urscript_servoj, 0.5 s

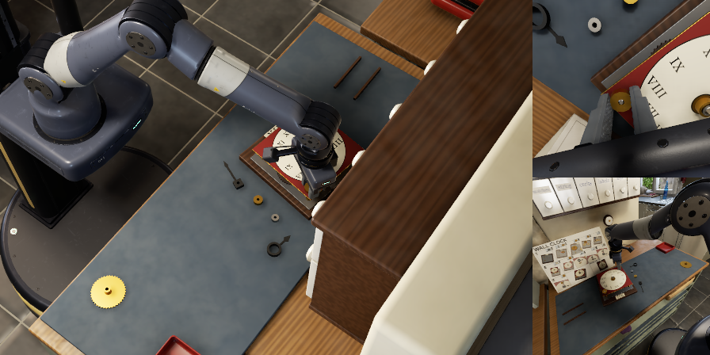R joints -13 50 57 0 72 135, 620 133 81, 0 0 -100, -85 52 0, 22. Torso joints 504. Base. Camera 991 -560 1478, -28 41 -87, 81 59 1
servoj([-0.2327, 0.8811, 0.9923, 0.0004, 1.2629, 2.3509])
rq_move(203)
set_torso([0.504])
set_base([0.000, 0.000, 0.0000])

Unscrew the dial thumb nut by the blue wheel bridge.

servoj([-0.2324, 0.8837, 0.9868, 0.0035, 1.2687, 1.3763])
rq_move(217)
set_base([0.000, 0.000, 0.0004])
